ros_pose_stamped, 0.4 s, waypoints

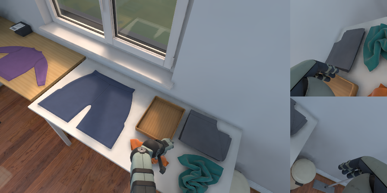R 561 -34 246, 0 0 -100, 100 0 0, 81, tips 13 -10 103, 18 89 104, 3 89 105, -11 90 102. L 404 392 225, 0 0 -100, -100 0 0, 81, tips 13 10 103, 18 -89 104, 3 -89 105, -11 -90 102. Base. Camera 124 264 1028, 40 45 -80, 80 -59 7
right_pose: {position: {x: 0.5609, y: -0.0340, z: 0.2456}, orientation: {x: -0.707, y: -0.707, z: 0.001, w: 0.000}}
right_gripper: {position: 0.0806}
right_thumb: {thumb_x: 0.0125, thumb_y: -0.0103, thumb_z: 0.1033}
right_index: {index_x: 0.0178, index_y: 0.0890, index_z: 0.1043}
right_middle: {middle_x: 0.0033, middle_y: 0.0895, middle_z: 0.1053}
right_ring: {ring_x: -0.0106, ring_y: 0.0899, ring_z: 0.1022}
left_pose: {position: {x: 0.4035, y: 0.3919, z: 0.2248}, orientation: {x: 0.708, y: -0.706, z: -0.001, w: 0.000}}
left_gripper: {position: 0.0806}
left_thumb: {thumb_x: 0.0126, thumb_y: 0.0103, thumb_z: 0.1033}
left_index: {index_x: 0.0178, index_y: -0.0890, index_z: 0.1043}
left_middle: {middle_x: 0.0034, middle_y: -0.0895, middle_z: 0.1053}
left_ring: {ring_x: -0.0106, ring_y: -0.0901, ring_z: 0.1021}
base: {forward: 0.0000, left: 0.0000, turn_left: 0.000}

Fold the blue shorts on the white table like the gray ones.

right_pose: {position: {x: 0.5613, y: -0.0346, z: 0.3303}, orientation: {x: -0.707, y: -0.707, z: 0.001, w: 0.000}}
left_pose: {position: {x: 0.4040, y: 0.3917, z: 0.3095}, orientation: {x: 0.708, y: -0.706, z: 0.000, w: 0.000}}
